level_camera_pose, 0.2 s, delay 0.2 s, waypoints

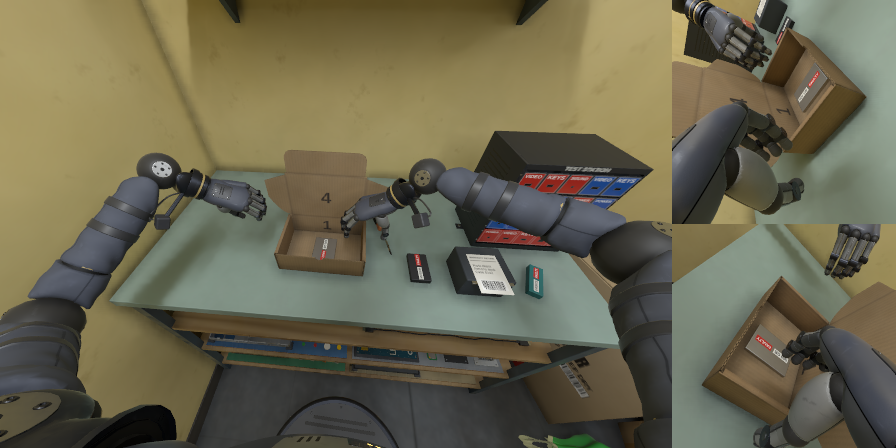R 78 455 403, -2 100 8, -99 -3 10, 84, tips 16 -3 124, 21 96 125, 4 96 125, -13 97 122, -28 97 106. L -239 431 451, 10 90 42, -99 5 13, 34, tips 15 -23 124, 21 -71 125, 4 -71 125, -12 -71 121, -27 -74 109. Base. Head 7 46. Camera 571, 0 72 70, 100 0 0
R520614351498600508401497510084t500500500i500500500m500500500r500500500l500500500 L440608363510590542401505513034t500500500i500500500m500500500r500500500l500500500 B500500500 E500500

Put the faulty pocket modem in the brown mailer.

R542615345498600508401497511085i500500501 L440608363510590543401505512033l500500499
